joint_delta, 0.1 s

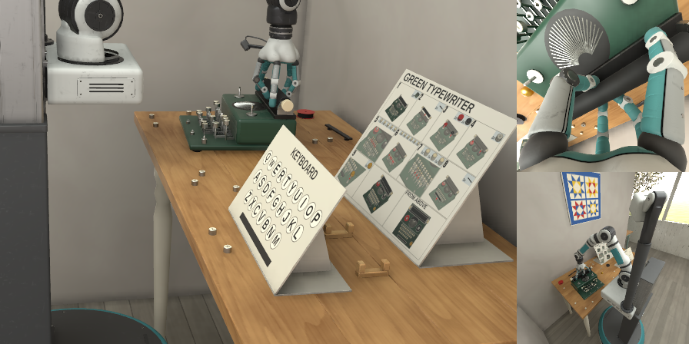R joints -15 26 110 0 43 19, 543 126 117, 0 -1 -100, 100 -7 0, 26, tips 0 -22 145, 89 -29 145, 12 17 145, -12 17 145, -90 -29 145. Torso joints 669. Base. Camera -56 -1742 580, 27 90 -33, 96 -27 7

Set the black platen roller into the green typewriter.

R498500501500499502485t500522487i500500500m495482491r505482490l500500500
